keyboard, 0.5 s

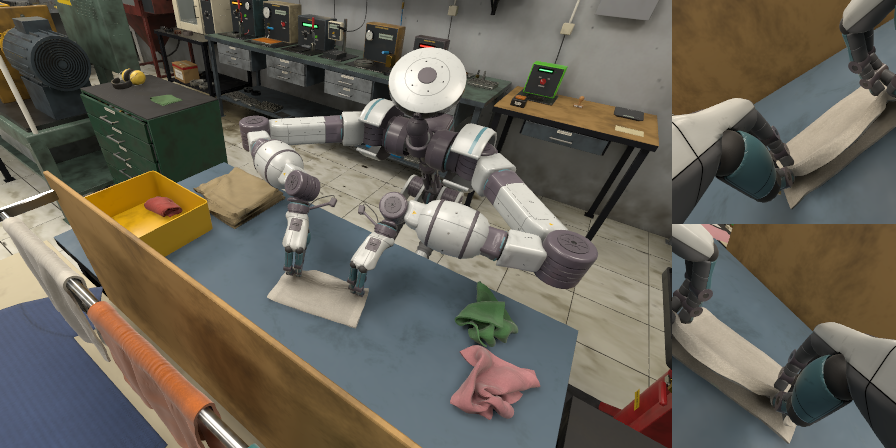R -78 764 764, -2 99 -14, -20 -14 -97, 0, tips 24 50 152, 30 72 155, 7 68 154. L 107 767 701, -9 98 -16, 47 18 86, 0, tips 23 -51 152, 30 -72 155, 6 -68 153. Base. Camera 825, 3 61 79, 100 -5 0

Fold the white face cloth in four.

R> a6 r15 s11 middle 0 -2 -1 L> a5 r15 s12
